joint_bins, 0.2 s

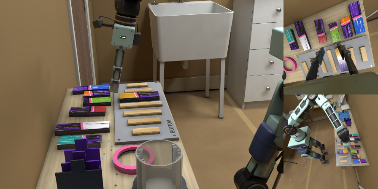R joints -20 65 -62 101 -98 -57 -68, 560 -183 86, 23 2 -97, -13 -99 -6, 54. Torso joints 430. Base. Camera 631 745 457, -15 -90 -41, -98 18 -4

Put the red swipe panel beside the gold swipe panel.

116 131 134 130 168 155 117 101 128 128 128 128
